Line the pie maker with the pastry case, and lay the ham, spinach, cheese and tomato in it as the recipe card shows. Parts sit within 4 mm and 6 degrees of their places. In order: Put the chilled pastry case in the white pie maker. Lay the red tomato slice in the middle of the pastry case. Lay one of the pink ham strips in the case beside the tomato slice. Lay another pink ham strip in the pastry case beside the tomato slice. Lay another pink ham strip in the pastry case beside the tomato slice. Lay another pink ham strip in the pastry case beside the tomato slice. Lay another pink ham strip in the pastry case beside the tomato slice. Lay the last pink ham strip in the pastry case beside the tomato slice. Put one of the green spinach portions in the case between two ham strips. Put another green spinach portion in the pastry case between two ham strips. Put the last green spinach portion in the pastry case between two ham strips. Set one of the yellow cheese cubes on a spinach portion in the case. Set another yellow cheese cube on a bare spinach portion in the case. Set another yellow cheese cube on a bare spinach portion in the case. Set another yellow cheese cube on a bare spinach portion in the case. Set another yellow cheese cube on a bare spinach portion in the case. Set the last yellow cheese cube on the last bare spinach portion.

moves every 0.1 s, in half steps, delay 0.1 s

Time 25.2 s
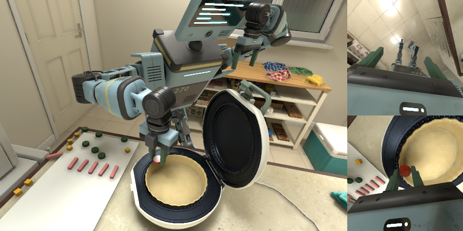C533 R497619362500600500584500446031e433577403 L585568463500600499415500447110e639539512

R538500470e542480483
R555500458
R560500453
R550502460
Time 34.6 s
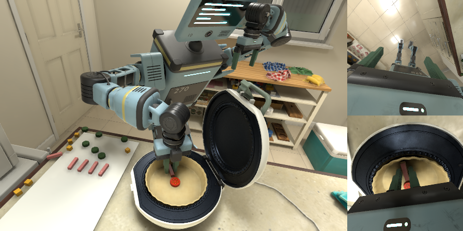C533 R508631362500600500595500530019e441575399 L585568463500600499415500447110e639539512

R497458500e499494501
R476444504500502500500
R438454509500506500500
R408468511500512500500
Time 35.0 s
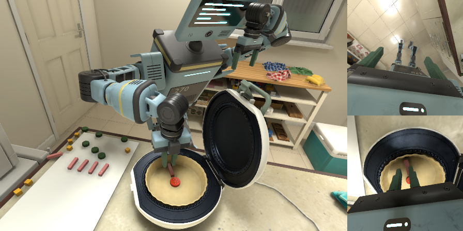C533 R504623362500600500596500529019e440574400 L585568462500600499415500447110e639539512

R394486511500516500500
R391496511500520500500
R393500512500522500500
R393500512500524500507
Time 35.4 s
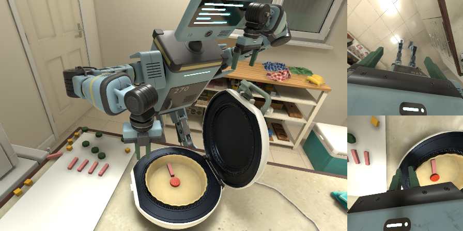C533 R481620365500600500599500517019e423576410 L585568463500600499415500447110e639539512

R393502512501524501500
R393504512501524501500
R394506511500524500500
R394510511500522500500
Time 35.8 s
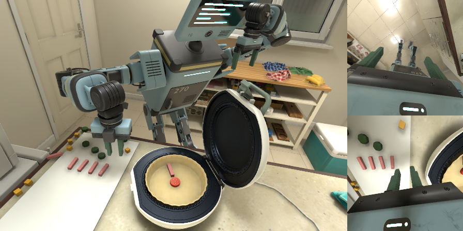C533 R458620367500600500600500499026e410583421 L585568463500600499415500447110e639539512

R394518511501522501500
R400530511501522501500e465530553
R411544511500520500500e469524551
R434550508499514501500
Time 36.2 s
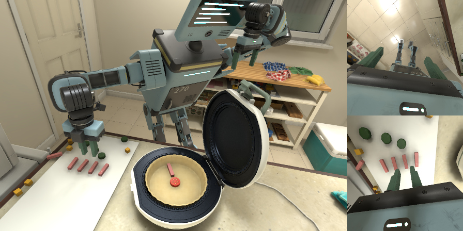C533 R436625370501600500598499482026e401590433 L585568463500600499415500447110e639538512

R460550503
R484536502
hold
R500504500
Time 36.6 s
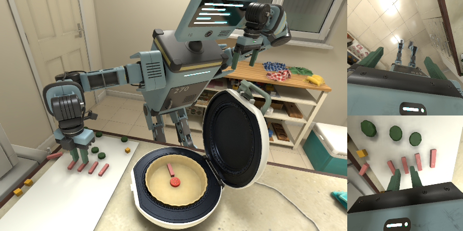C533 R429634371500600500598500478026e398594440 L585568463500600499415500447110e639539512

hold
hold
R501516501
R503530503
R503530503
